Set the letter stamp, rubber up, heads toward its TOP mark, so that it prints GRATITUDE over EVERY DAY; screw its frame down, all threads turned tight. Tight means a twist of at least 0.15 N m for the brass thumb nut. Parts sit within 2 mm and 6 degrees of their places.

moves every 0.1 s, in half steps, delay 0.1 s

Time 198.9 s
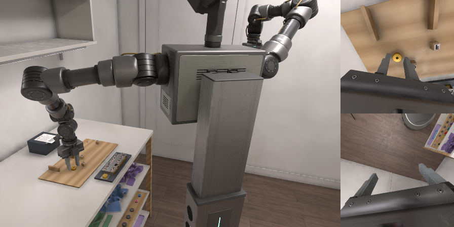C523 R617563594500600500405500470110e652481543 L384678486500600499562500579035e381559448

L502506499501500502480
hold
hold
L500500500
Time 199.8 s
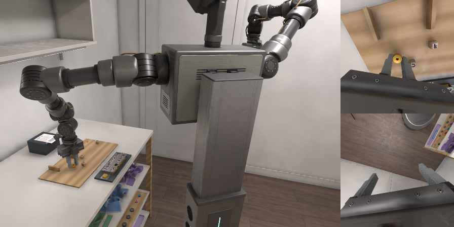C523 R617563594500600500405500470110e652481543 L384672486499600500562500579024e381556445

L582470554499518498500
L602486568499522498500
L613496575500526500500
L614498576500528500500
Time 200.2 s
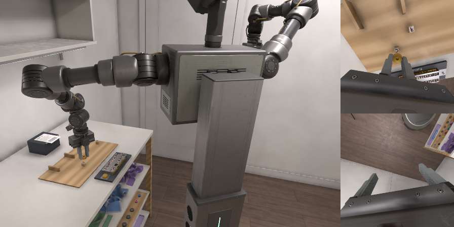C523 R617563594500600500405500470110e652481543 L401667497500600500572500570024e381560455

L613500575500530500500e513540615
L613500572500528500500e522540622
L610502572500526500500e532538628
L605506568499524498500
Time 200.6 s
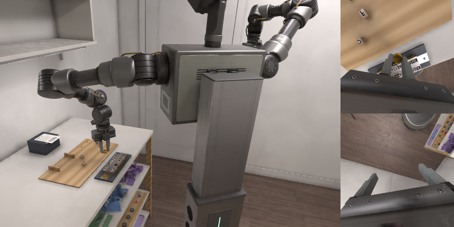C523 R617562594500600500405500470110e652481543 L423667511500600500584500554024e385568479

L579514553499518498500
L555522534500512500500
L529528515
L508526504
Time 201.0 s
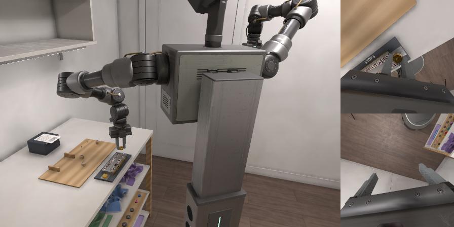C523 R617563594500600500405500470110e652481543 L438670521500600500590500544024e392575493

L499520498
L499516498
hold
hold
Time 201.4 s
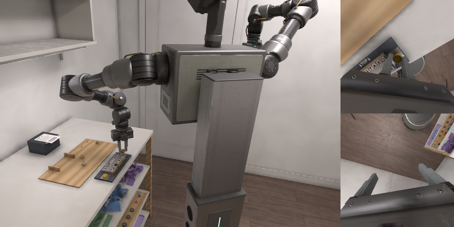C523 R617562594500600500405500470110e652481543 L438674521500600500590500544024e392577493

hold
hold
hold
L500502500
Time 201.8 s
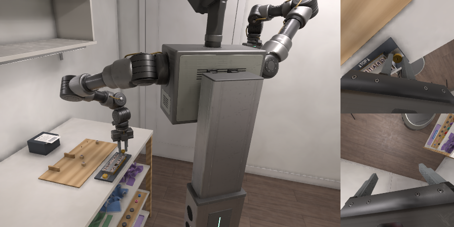C523 R617563594500600500405500470110e652481543 L439674521500600500590500544024e392577493

L502504499
L502508499
L502510499
L500510500
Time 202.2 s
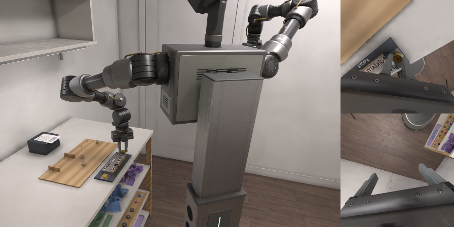C523 R617563594500600500405500470110e652481543 L439676521500600500590500544024e393577493

L500508500
hold
L500502500
hold
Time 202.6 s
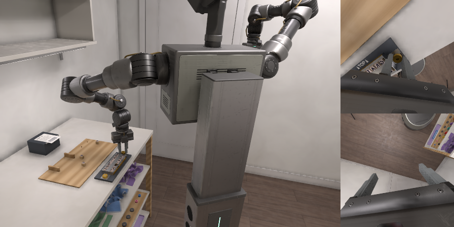C523 R617563594500600500405500470110e652481543 L439677521500600500590500544024e393578493

hold
hold
L500498500500516500500
L500498500500536500500
L500498500500572500500
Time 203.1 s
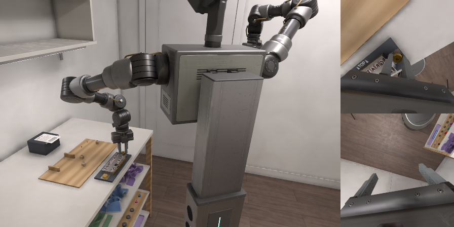C523 R617563594500600500405500470110e652481543 L439677521500600500592500538024e393578493

L500498500500600500500e499486511
L500498500500616500500
L501498502500618500500
L501498502500620500500
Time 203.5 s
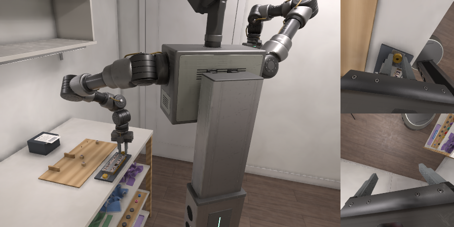C523 R617562594500600500405500470110e652481543 L439677521500600500596500472024e393576495

L501498502500612500514
L501498502500558500506
L501500502500494500500
L500502497500436500500e499502496
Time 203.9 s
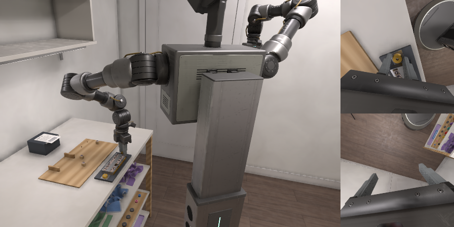C523 R617563594500600500405500470110e652481543 L439677521500600500566500425030e393575496

L499502498500400500500
L499500498500382500500
L500500500500380500500
L500500500500382500500
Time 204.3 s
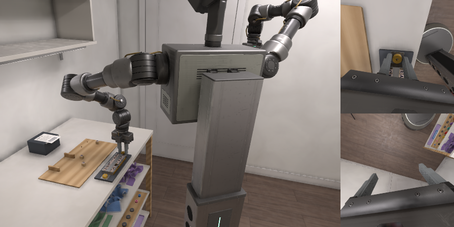C523 R617563594500600500405500470110e653481543 L439677521500600500598500482030e393577494

L500500500500390500485e499506493
L499500498500440500500
L500498500500504500500
L500498500500564500500
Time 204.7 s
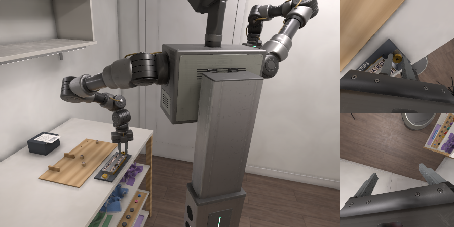C523 R617563594500600500405500470110e653481543 L439677521500600500593500537024e393578493

L500498500500600500500
L500498500500618500500
L500498500500620500500
L500498500500620500500e500486513
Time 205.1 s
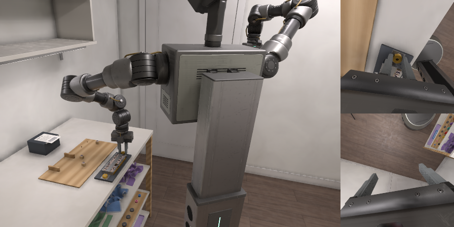C523 R617563594500600500405500470110e653481543 L439677521500600500596500471024e393576494

L500498500500610500515
L500500500500560500505
L500500500500498500500
L500500500500436500500
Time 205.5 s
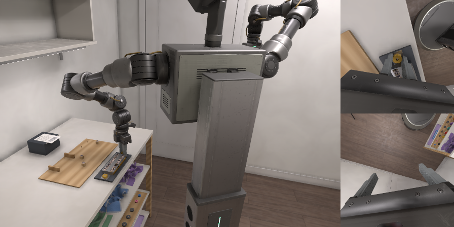C523 R617563594500600500405500470110e653481543 L439677522500600500566500425032e393575496

L499500498500400500500
L500500500500382500500e498508491
L500500500500380500500
L500500500500380500500
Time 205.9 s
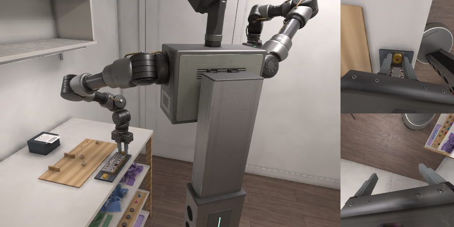C523 R617563594500600500405500470110e652481543 L439677521500600500598500482029e393577494

L500500500500390500486
L499500498500442500500
L500500500500506500500
L500500500500564500500e501490510
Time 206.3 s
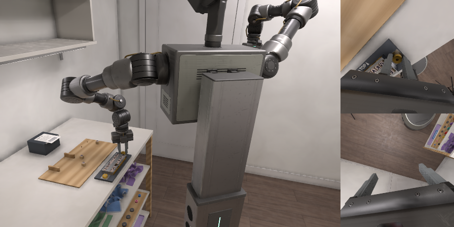C523 R617563594500600500405500470110e652481543 L439677521500600500593500537024e393578492

L500500500501600502500
L500500500501618502500
L500500500500620500500
L499500498500620500500
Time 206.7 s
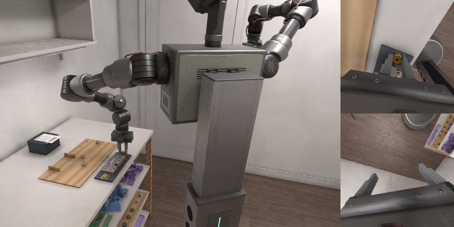C523 R617563594500600500405500470110e652481543 L439677521500600500596500471023e393576494

L499500498500610500515e500486513
L499500498500558500506
L500500500500496500500
L502502496499436498500
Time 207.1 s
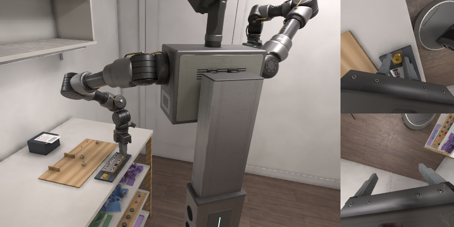C523 R617563594500600500405500470110e652481543 L438677522500600500566500425034e393575496

L502500499500400500500
L499500498498384501500
L500500500500380500500
L500500500500380500500
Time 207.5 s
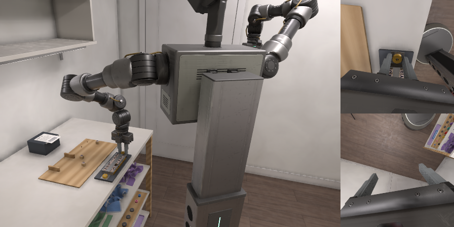C523 R617562594500600500405500470110e652481543 L439677521500600500598500481029e393577493

L500500500500390500486e500506494
L500500500500442500500
L500500500500504500500
L500500500500564500500
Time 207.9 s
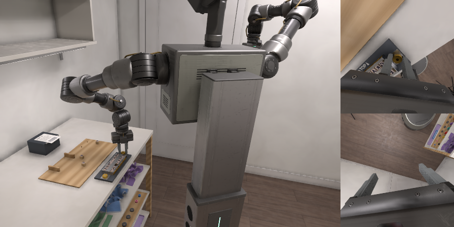C523 R617562594500600500405500470110e652481543 L439677521500600500593500537024e393578493

L500500500500600500500
L500500500500618500500
L500500500500618500500e499484514
L500500500500620500500
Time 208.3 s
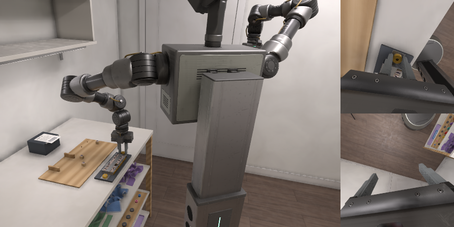C523 R617563594500600500405500470110e652481543 L439677521500600500596500471024e393576494

L500500500500610500515
L500500500500558500505
L500500500500496500500
L500500500500436500500
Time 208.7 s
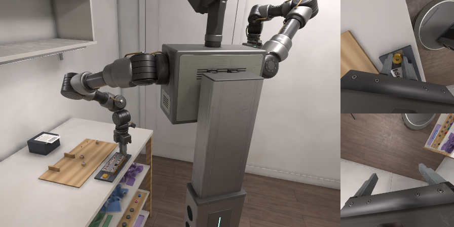C523 R617563594500600500405500470110e652481543 L439677521500600500565500424029e393575496

L500500500500400500500
L500500500500384500500
L500500500500380500500
L500500500500378500500e500506494
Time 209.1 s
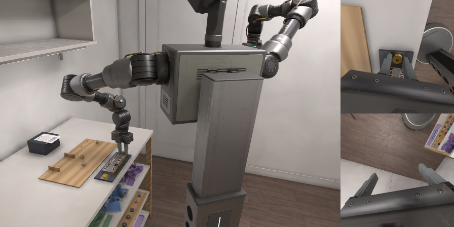C523 R617563594500600500405500470110e652481543 L439677521500600500598500481029e393577493

L500500500500390500486
L500500500500442500500
L499500498500504500500
L500500500500564500500
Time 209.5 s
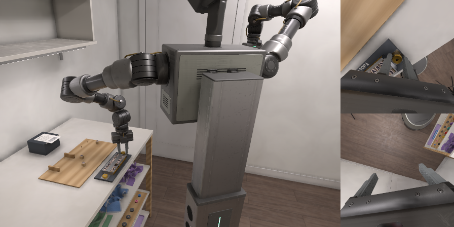C523 R617563594500600500405500470110e652481543 L439678521500600500593500537029e393578493

L500500500500598500500
L500500500500616500500
L500500500501620502500
L500500500501620502500e500484516
